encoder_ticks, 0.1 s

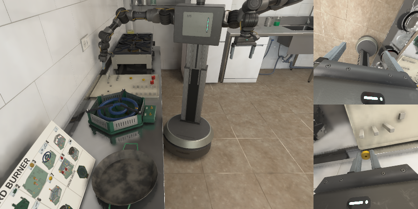R joints 64 94 -108 72 -42 6 144, 228 -807 104, 6 -16 -99, 94 35 0, 25. L joints 132 48 -121 128 -75 22 -172, 417 323 383, 0 0 -100, 38 -93 0, 110. Torso joints 875. Base. Camera 1678 200 790, -79 -27 -54, -31 95 -1
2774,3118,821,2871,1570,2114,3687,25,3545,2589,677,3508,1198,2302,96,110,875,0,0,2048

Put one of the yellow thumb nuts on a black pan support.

2798,3157,883,2911,1487,2088,3663,0,3545,2588,677,3507,1198,2302,96,110,875,0,0,2048
